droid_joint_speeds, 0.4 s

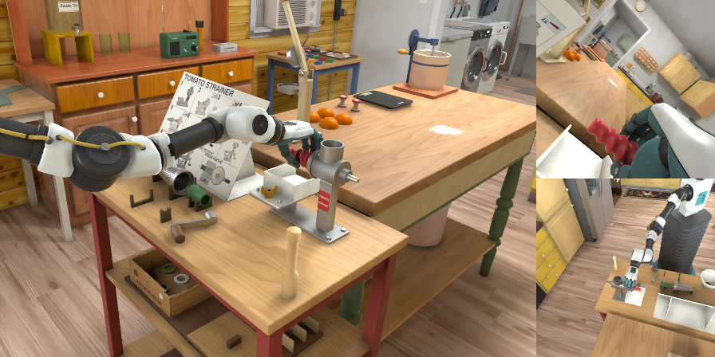R joints 36 57 46 32 -31 6, 487 -820 168, 30 -37 -88, 71 -52 46, 30, tips 15 23 124, 22 67 125, 4 69 125, -13 71 122, -26 69 109. Torso joints 378. Base. Camera -589 -836 620, 90 8 -43, 11 -99 4

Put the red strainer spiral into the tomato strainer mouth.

[0.01, -0.01, -0.01, -0.02, 0.00, 0.00, 0.56, 0.002, -0.103, 0.030, 0.003, 0.066, 0.015, -0.001, 0.043, 0.009, 0.000, 0.035, 0.004, 0.001, 0.027, 0.002, 0.000, 0.000, 0.000, 0.000]
